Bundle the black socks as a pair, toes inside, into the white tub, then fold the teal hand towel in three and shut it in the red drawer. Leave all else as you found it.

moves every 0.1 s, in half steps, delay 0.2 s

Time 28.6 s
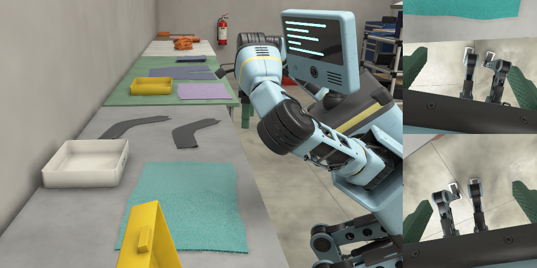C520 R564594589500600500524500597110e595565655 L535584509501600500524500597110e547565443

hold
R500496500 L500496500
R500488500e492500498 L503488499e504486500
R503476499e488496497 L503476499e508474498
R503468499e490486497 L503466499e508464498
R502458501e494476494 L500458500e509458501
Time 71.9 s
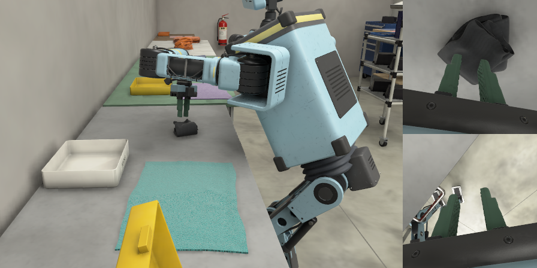C520 R544602699500600500555500583030e621548713 L482615621495598483574515566024e461548558

L505498484507534495500
L504498486507534495500
L502500485508532493500
L504500486508532493500
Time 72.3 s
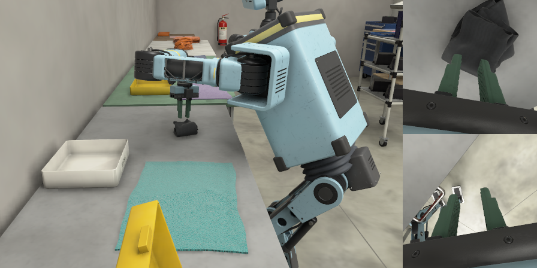C520 R544602699500600500555500583030e620548713 L483614617495600491589508545024e458549551

L505500484508532493500
L504500489507524495500
L502500492504516498500
hold
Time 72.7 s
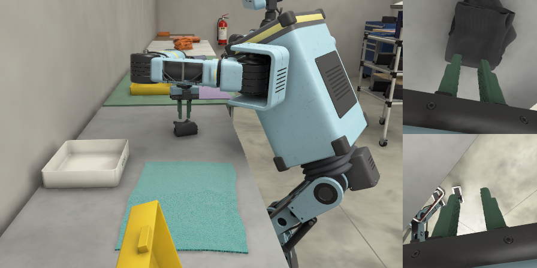C520 R544602698500600500555500583030e620548713 L484614614499600498597501523024e457551544

L500500500500502500500
hold
hold
L501500503500500500540
L500500507501502498540
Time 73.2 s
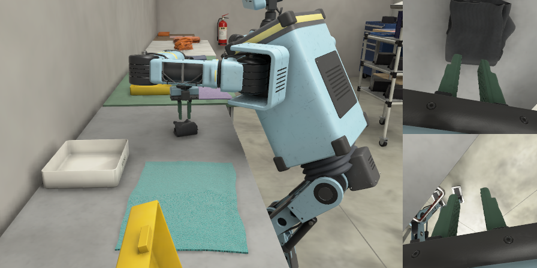C520 R544602699500600500555500583030e620548713 L484614614500600500598500518024e456551543

L500502512501502498540
L501504514500502500540
L500504516500504500540
L502504517500504500540
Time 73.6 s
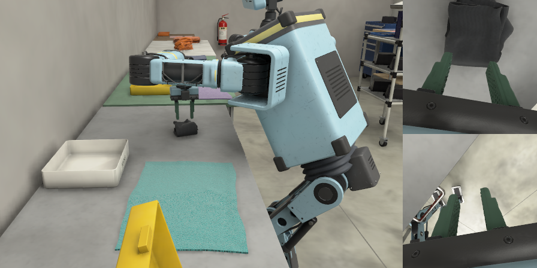C520 R544602698500600500555500583030e620548713 L484615615501600500599499517062e457551545

L502504517
L502506517500504500500
L500510516
L500516512502502501500
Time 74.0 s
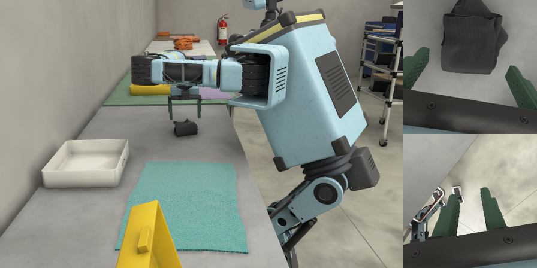C520 R544602699500600500555500583030e620548713 L485616619500600500599500515110e458552549

L500528507
L500540504
L499550502
L500552500
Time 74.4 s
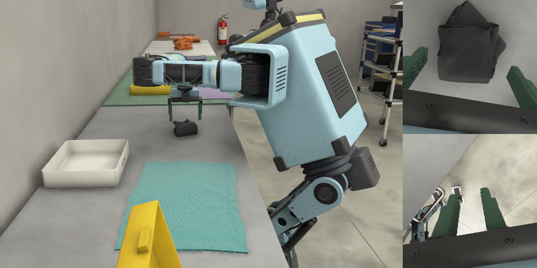C520 R544602698500600500555500583030e620548713 L485620622500600500599500513110e458555550

L500540500
L500526500
L500512500
hold
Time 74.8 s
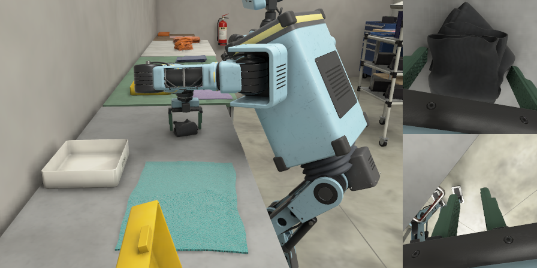C520 R544602699500600500555500583030e620548713 L485630622500600500599500513110e459560551

hold
L500500500498502499460
L500500500498502499460
L500500500500500500460
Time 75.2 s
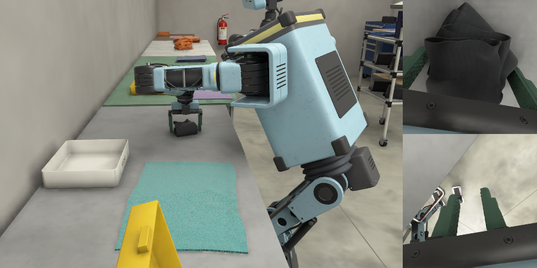C520 R544602699500600500555500583030e620548713 L485631622500600500599500513109e459560551

L500500500500500500490
L500500500500500500490
L500500500500500500490
L500498500500500500490
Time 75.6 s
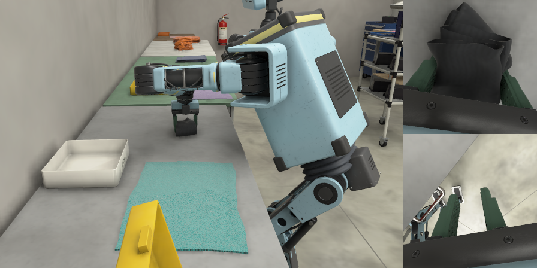C520 R544602698500600500555500583030e620548713 L485631622500600500599500512076e459560551

L500498500500500500490
L500500500500500500490
L500500500500500500490
L500500500500500500490
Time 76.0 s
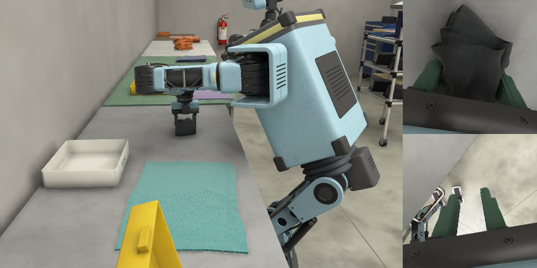C520 R544602699500600500555500583030e620548713 L485631622500600500599500512057e459560551

L500500500500500500490
L500500500500500500490
L500500500500500500490
L500502500500500500490
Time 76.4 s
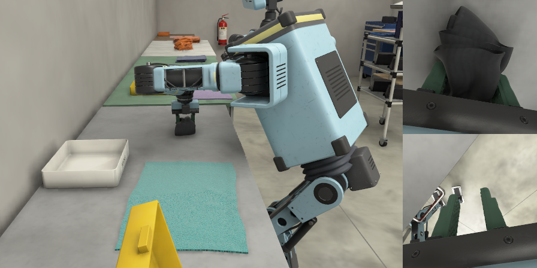C520 R544602699500600500555500583030e620548713 L485631622500600500599500512042e459560551

L500502500500500500490
L501502498500500500490
L501502498500500500490
L500502500500500500490
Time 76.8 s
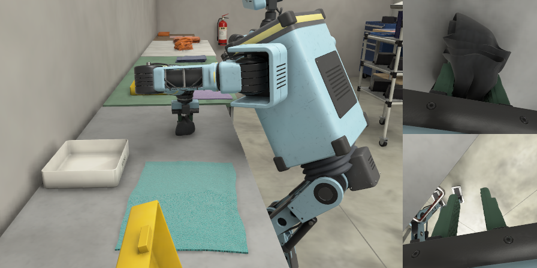C520 R544602699500600500555500583030e620548713 L485631622500600500599500512031e459560551

hold
hold
hold
hold
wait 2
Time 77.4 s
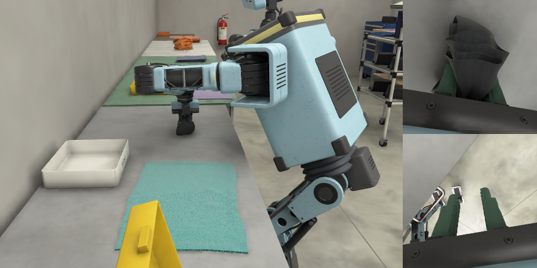C520 R544602698500600500555500583030e620548713 L485630622500600500599500512022e459560551

L498488496
L495472493500500500490
L486452485500498500500
L476436474500494500500
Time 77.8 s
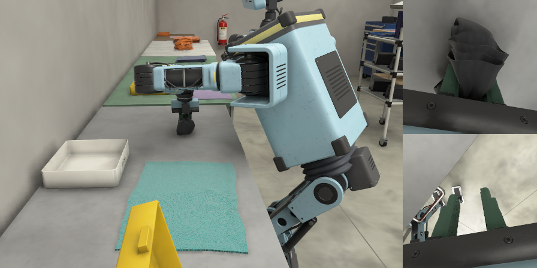C520 R544602699500600500555500583030e620548713 L484628621501600500599499512020e458559550

L465434457500486500500
L452440443500478500500
L444446433500474500504
L442454428498474499500e493472420
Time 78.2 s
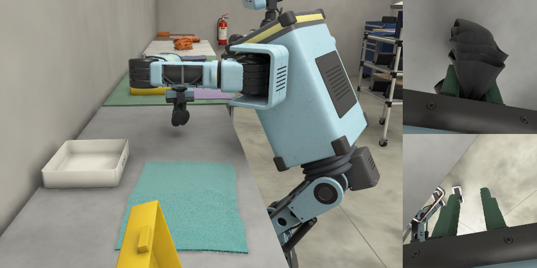C520 R544602699499600500555500583030e621548713 L477614612500600501597500523020e455552538

L437466425498474499500e498476416
L436480422499474502500
L434492418499474502500
L432498417500474500500
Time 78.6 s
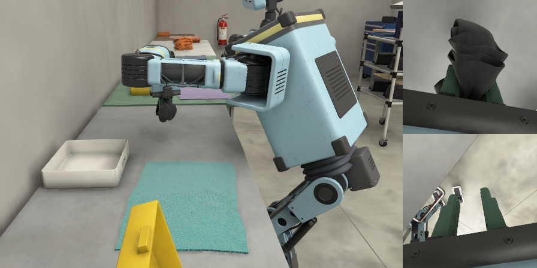C520 R544602699499600500555500583030e621548713 L463606596500600500591500541020e455547519

L432500417498472499500
L432500417498472499500e519500423
L432500417500474500500e521500431
L432498417499474502500e523500437
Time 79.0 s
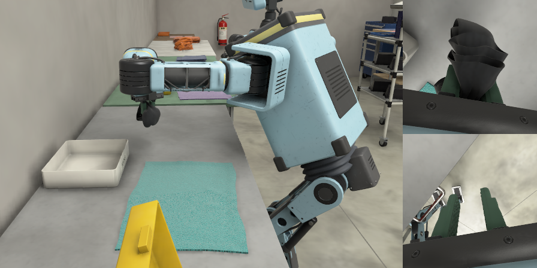C520 R544602698500600500555500583030e621548713 L449606577501600500581499559020e458548501

L432500417499474502500
L432500417500474500500
L432500417500474500500
L434500418499474502500
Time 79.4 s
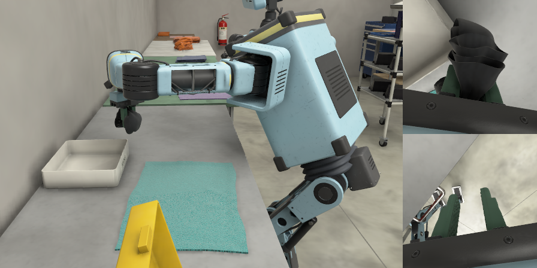C520 R544602699500600500555500583030e621548713 L434606559500600500568499573019e463549488

L436500419499474502500
L438500423499474502500
L450500439500480500500
L467500460500488500500
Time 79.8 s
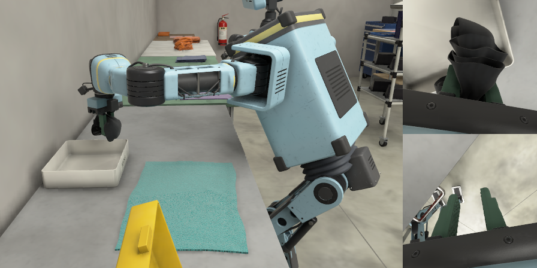C520 R544602698500600500555500583030e621548713 L420606541500600500552500585019e467550481

L483498481499494502500
Le501492498
L500500500
hold
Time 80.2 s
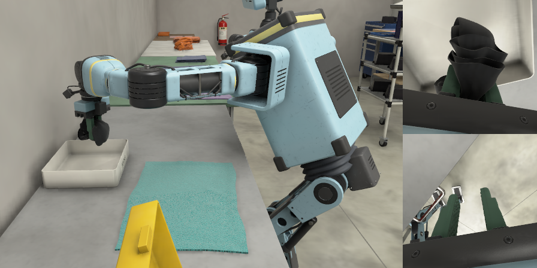C520 R544602699500600500555500583030e620548713 L415606536500600500547500588019e468550480

hold
L500500500500498500500
hold
L498504496
L493514489
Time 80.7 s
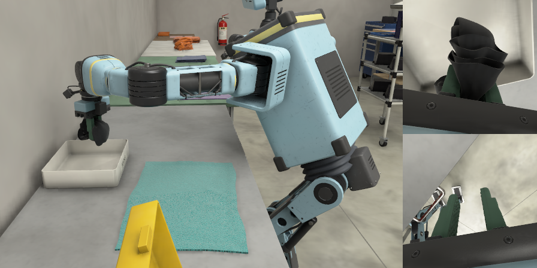C520 R544602699500600500555500583030e620548713 L415606536500600500547500588019e468550480

L488528481
L483542477
L486550480
L492552491
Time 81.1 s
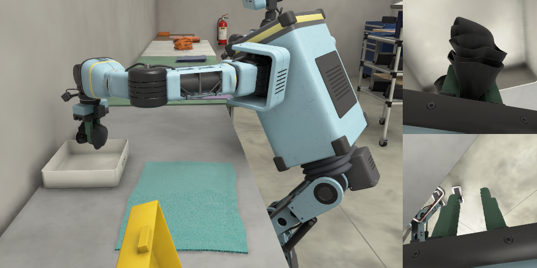C520 R544602699500600500555500583030e620548713 L413610533500600500547500588019e468551480

L497550498
L500550500
L500542500
L500532500
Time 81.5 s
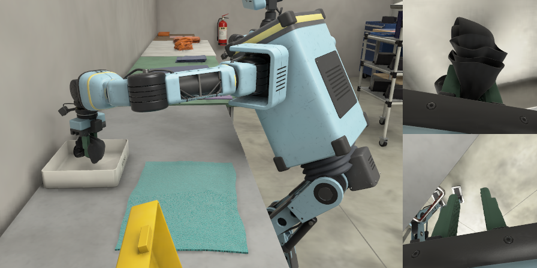C520 R544602699500600500555500583030e620548713 L412622531500600500547500588019e467554480

L500518500
L502508501
hold
L500500500
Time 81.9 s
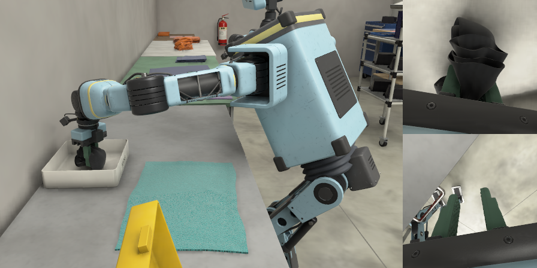C520 R544602699500600500555500583030e620548713 L412628531500600500547500588019e467556481

hold
hold
hold
R500500500500500500506 L500500500500500500540
L500500500500500500540
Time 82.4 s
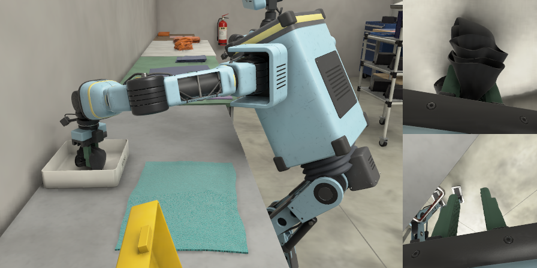C520 R544602699500600500555500583030e620548713 L412628531500600500547500588019e467556481

L500500500500500500536
hold
hold
L500500500500500500497
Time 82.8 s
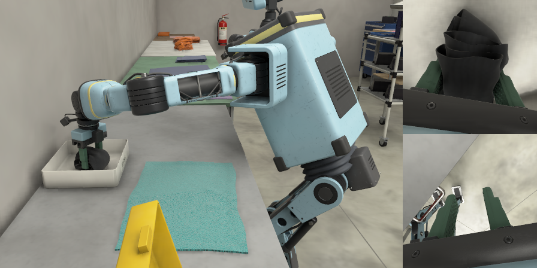C520 R544602699500600500555500583036e620548713 L412628531500600500547500588065e467556481

hold
hold
R498500499 L500498500
R489504491500504500500 L500482500
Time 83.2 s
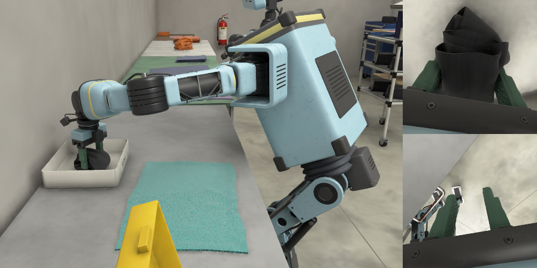C520 R544602699500600500555500583036e620548713 L412628531500600500547500588062e467556481

R474510481499510502500 L500458500
R459518467498516503500 L500430500
R444524456496522502500 L505414503498500499503e503472495
R438526451495526504500 L525422517500502500500
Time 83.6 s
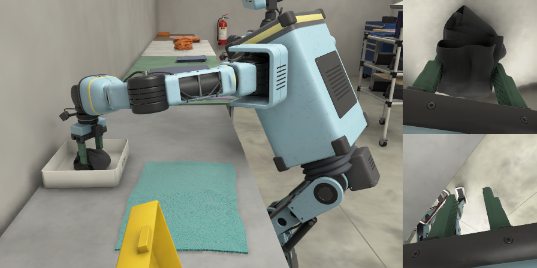C520 R539604694498600499561502579036e615548713 L412619531499600500547500588062e468554480

R437526450495526504500 L547444531500504500500
R437524450495526504500e429500496 L568470546498508499500
R437524452497524505500 L583488557498510499500
R449520461498520503500 L590496561500508500500
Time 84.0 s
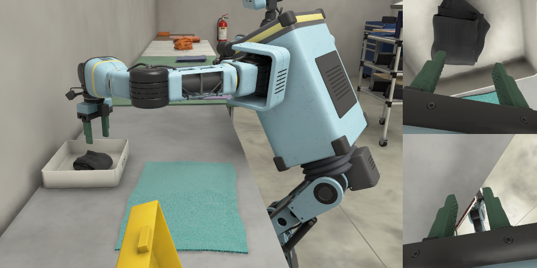C520 R525610683496600496575506565036e599549713 L421606538499600499550501587065e469550478

R462516469498516503500 L591496562500508500500
R479508484 L591498562498510499500e487490518
R493502496499502502500 L591500562498510499500
L591504562500508500500
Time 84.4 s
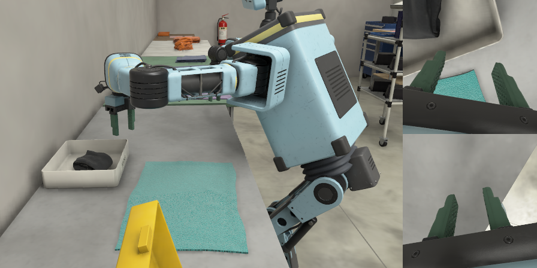C520 R516613676493600496583508556036e590550712 L441605551498600498556502583065e468549480

R500500500 L591510562500508500500
L591512562500510500500
L591512562498510499500e469496565
L590512561498510499500e470492573
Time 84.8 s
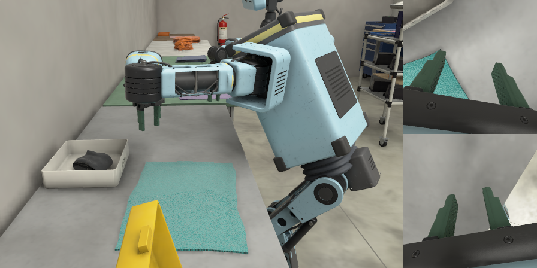C520 R516613676493600495583509556036e590551712 L461607564497600498562504579065e463549489

L591510562500510500500e472496585
R500500500 L591512562500508500500e473500591
L590512561500508500500e480502606
L591512562500510500500e485502611
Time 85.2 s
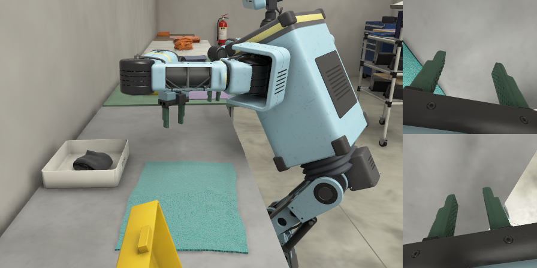C520 R516613676493600495583509556036e590550712 L481609578496600497567505574065e456548508

L592512560498510499500e495504622
L590510561498510499500e504506622
L590510561500510500500e514508621
L592512560500508500500e524510622
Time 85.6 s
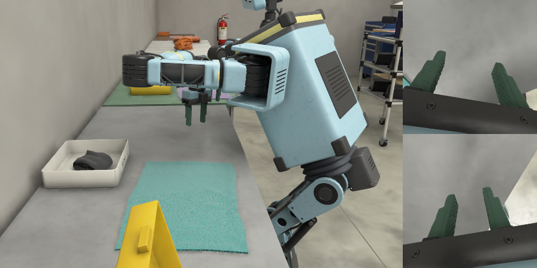C520 R516613676493600495583509556036e590550712 L501611591496600496572506569065e455549534

L591512562500508500500e533510618
L591512562500510500500e544510615
L591510559500510500500
L591510559500510500500
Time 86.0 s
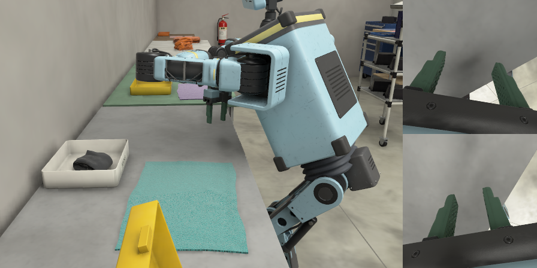C520 R516613676493600495583509556036e590550712 L521614605495600495577507564065e463551562

L590510561500510500500
L591512559500508500500
L585512556500508500500
L565508544500506500500
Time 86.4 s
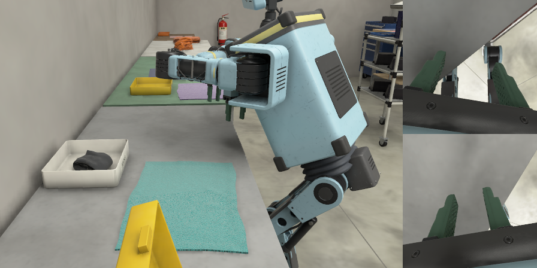C520 R516613676493600495583509556036e590550712 L541617618494600495581508558065e478554583

L543504529500504500500
L520502514
L505502503
hold
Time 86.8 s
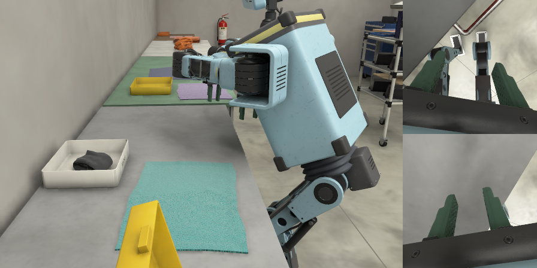C520 R516613676493600495583509556036e590550712 L551618625493600494583509556065e488555592

hold
hold
Le498522496
Le499546495
Le501558494
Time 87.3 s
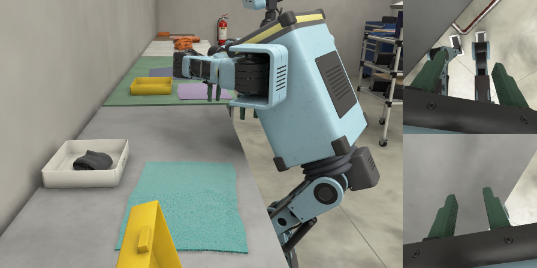C520 R516613676493600495583509556036e590550712 L551618625493600495583509556065e487557592

L499500502e503554495
Le506552494
hold
hold
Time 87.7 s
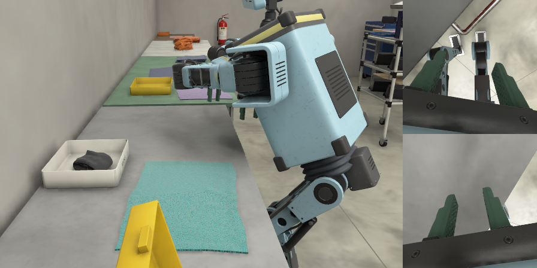C520 R516613676493600495583509556036e590550712 L551618625493600495583508556065e488569590

hold
hold
B500500501
B500501507
B499503516
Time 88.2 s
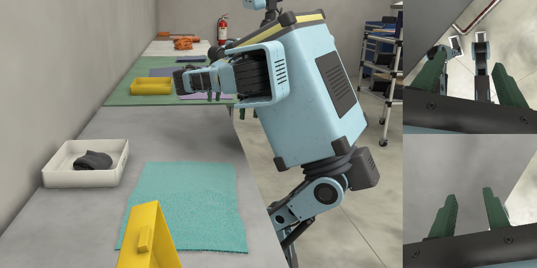C520 R516613676493600495582509556036e590550712 L551618625493600495583509556065e488570590

B498506526
B498508535
B497509544
B497511553
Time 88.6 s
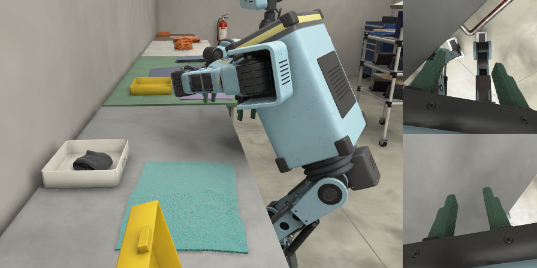C520 R508613669493600495578509562036e579550710 L546618620494600494578509562065e486570581

B496512560
B496513565
B495515571
B495516575
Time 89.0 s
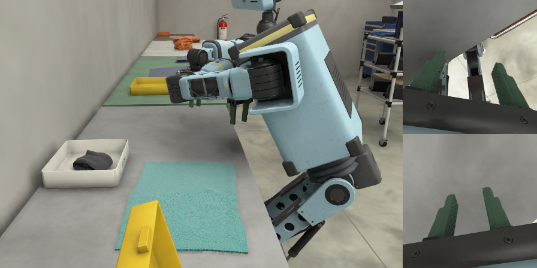C520 R490613648494600494566509575036e552550701 L536618607495600493566509575065e484570557

B495516578
B495516578
B494516579
B494516579
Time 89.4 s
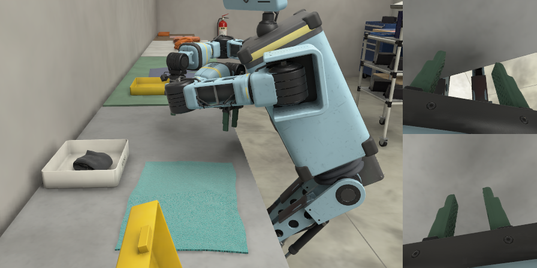C520 R472613615496600492546509588036e520550682 L527618586496600492547508588065e488570526

B495515576
B495514572
B495514568
B496513562
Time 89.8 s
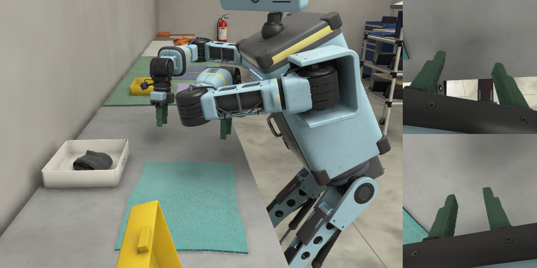C520 R463613580498600492525509597036e494550656 L523618565498600492525508597065e499570497

B497511555
L500500500 B497510547
B498508538
B498506530
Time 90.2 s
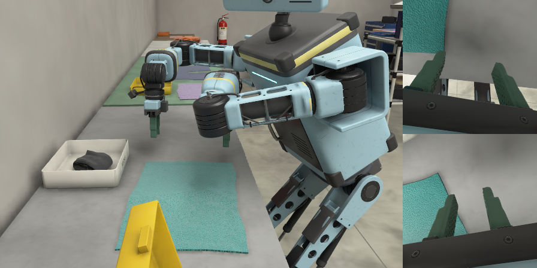C520 R461613553499600492508509599036e479550634 L523618549500600492508508599065e512570478

B499504520
B500502510
hold
hold
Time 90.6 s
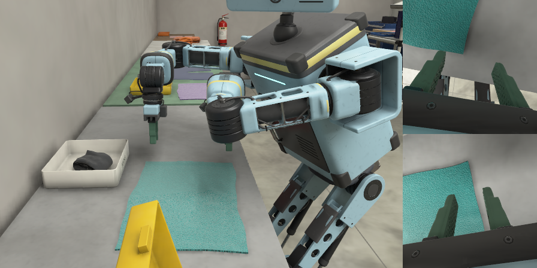C520 R462613543500600491501509600036e475550624 L524618543500600492501508600065e517570471

hold
hold
L500500500500500500471
R499518497 L499510495
